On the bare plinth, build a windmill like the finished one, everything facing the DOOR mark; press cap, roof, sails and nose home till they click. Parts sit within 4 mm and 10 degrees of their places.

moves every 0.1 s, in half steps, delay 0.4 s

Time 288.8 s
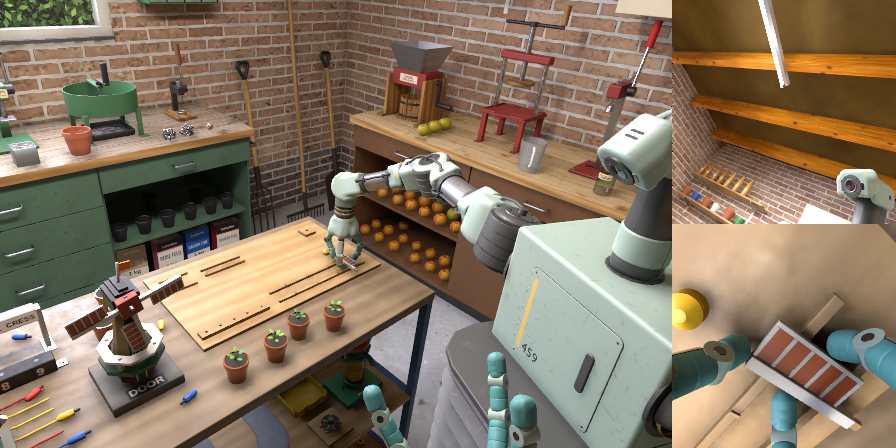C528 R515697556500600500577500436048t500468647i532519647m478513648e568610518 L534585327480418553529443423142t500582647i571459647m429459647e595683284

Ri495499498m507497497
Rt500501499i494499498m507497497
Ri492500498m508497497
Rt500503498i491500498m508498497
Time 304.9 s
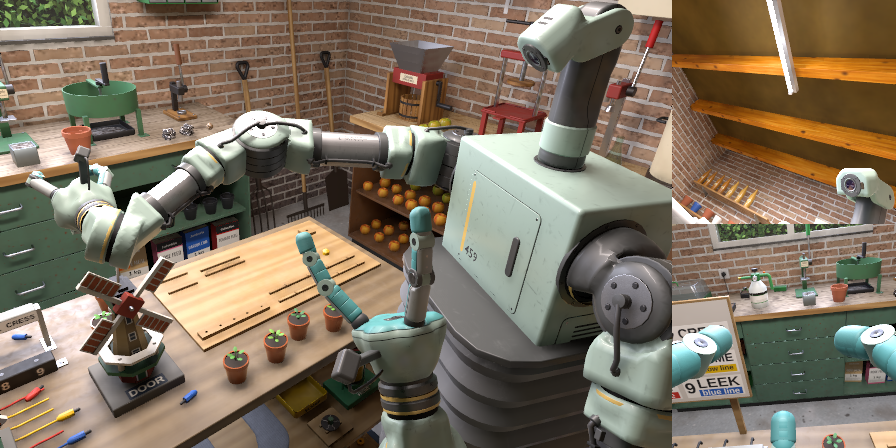C528 R387592440433503574561559553072t500456647i538522647m462521647e473570447 L515560356479417553530444423142t500582647i571459647m429459647e577658314

R544570601444512499500t500504499i495497499m505497499
R551580612439514500500t500514495i483490493m517490493
R558582618437518500500t500503499i497498499m503498499
R562582617439520500500t500511496i487493494m513493494e526510633
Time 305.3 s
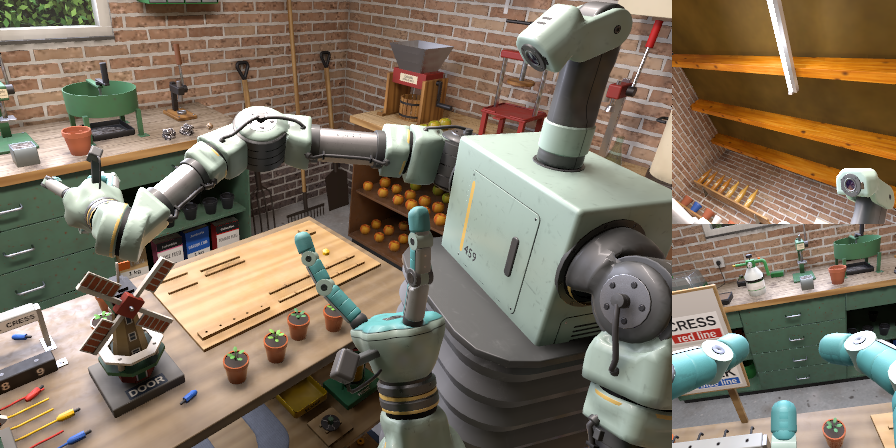C528 R390599448434515574562567542044t500470647i526515647m473515647e472569458 L515560356479417553530444423142t500582647i571459647m429459647e576658314

R565580616441524501500t500498502i504502503m496502503e535512630
R567578615444526499500t500504499i494496498m506497498e543516626
R572578614446528498500t500495503i506503504m494503504e552522625
R576576613448528499500i505503503e559524621
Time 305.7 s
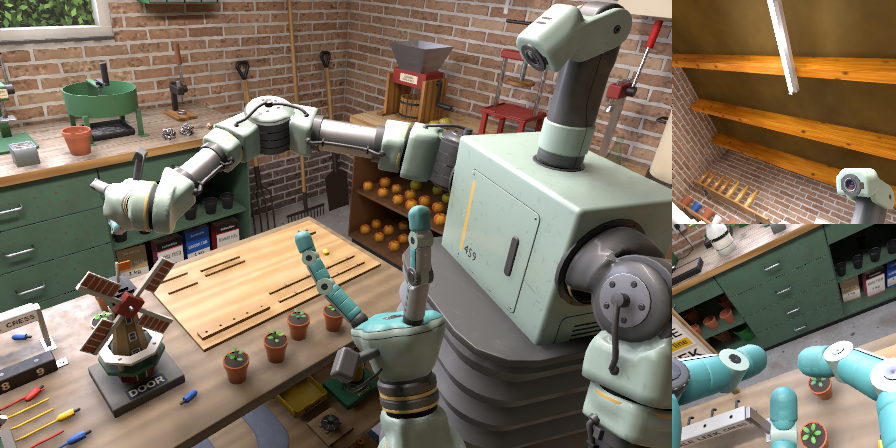C528 R400614467441541570564576509022t500480644i516509644m484509644e475570481 L515560357479418553530443423142t500582647i571459647m429459647e576658314

R579574612452528500500i506504503m494503503
R581574611453530498500
R584572609455530497500m499501500
R586570608457532495500
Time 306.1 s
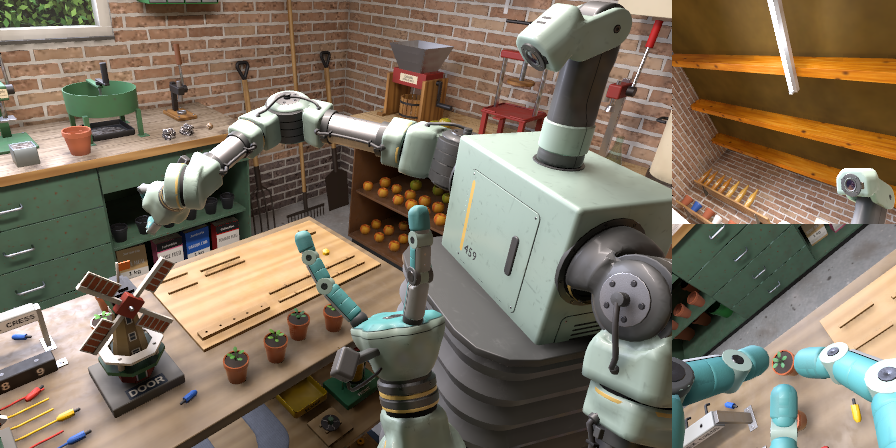C528 R412628486451562561562574475025t500478646i517510646m482510646e484573503 L515560357479418553530443423142t500582647i571459647m429459647e576658314

R591568607459532496500
R594568604461532497500
R596566603464532495500
R599566601464532493500
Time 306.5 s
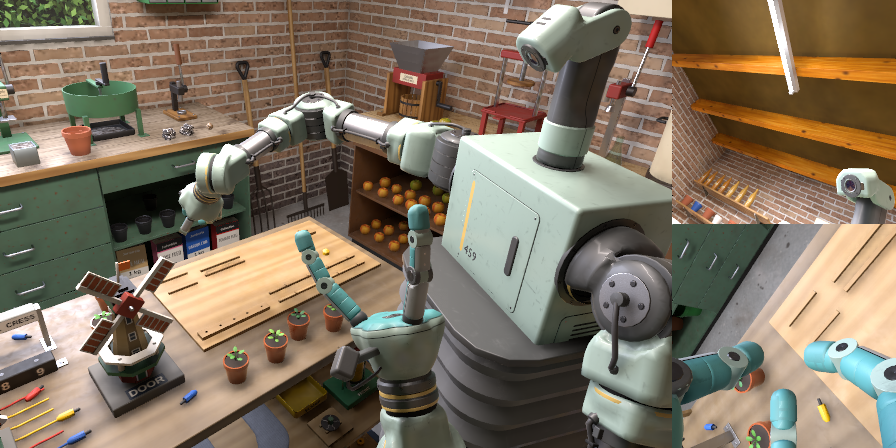C528 R426642505461578550556563446030t500477647i520512647m480511647e498578522 L515560357479418553530443423142t500582647i571459647m429459647e576658314

R601564600466532494500
R604564599469532493500
R604564597469532493500
R607562595471532491500
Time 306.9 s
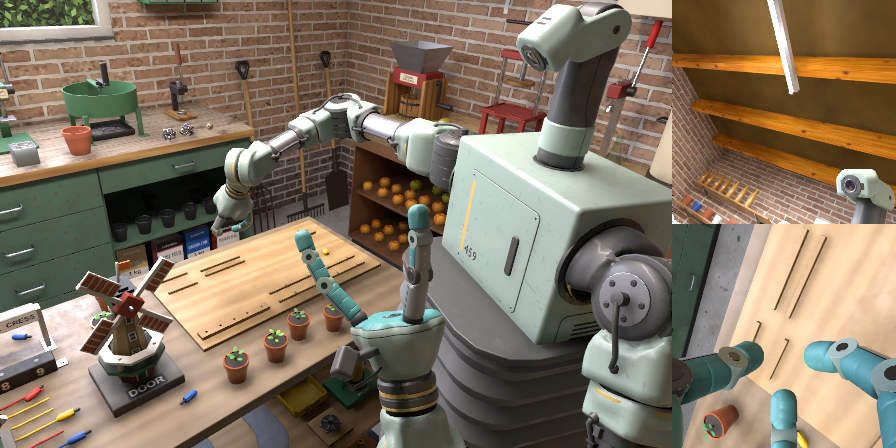C528 R442654522472588538545547424030t500477647i520512647m480512647e516581536 L515560357479418553530443423142t500582647i571459647m429459647e576658314

R609560594471532491500
R612560591474532490500
R615560590476532490500e562496517
R615558588478530489500e552500514 Le494502498
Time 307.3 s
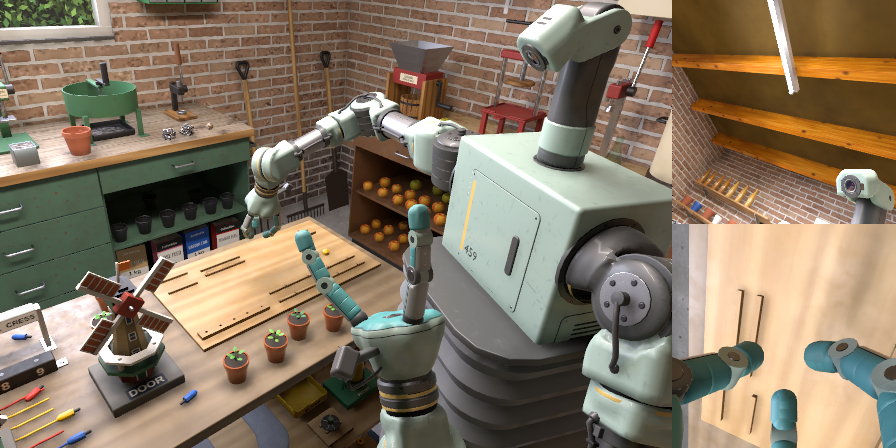C528 R460666539482595525530529409030t500477647i520512647m480512647e532581544 L515560357479418553530443423142t500582647i571459647m429459647e576658314

R614556585478530489500
R609550580480528490500
R598544568484524491500
R583536557488520492500
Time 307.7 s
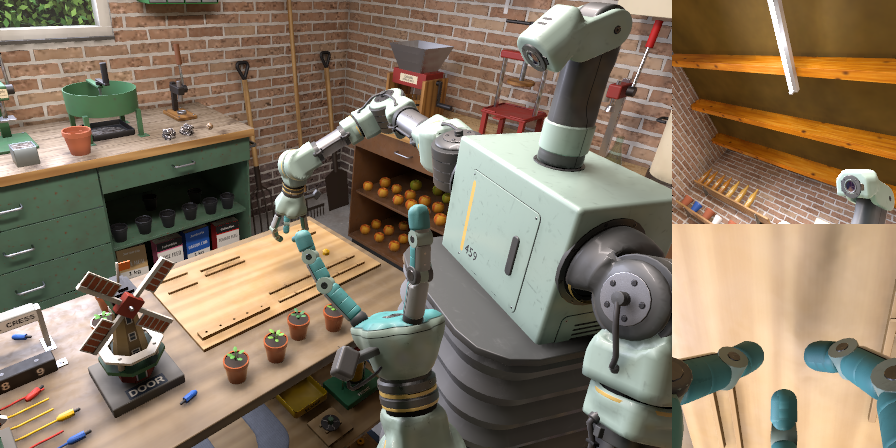C528 R479678554491599513513514402030t500477647i520512647m480512647e543580547 L515560357479418553530443423142t500582647i571459647m429459647e576658314

R563526540491514495500
R546518527493510496500
R527508515
hold
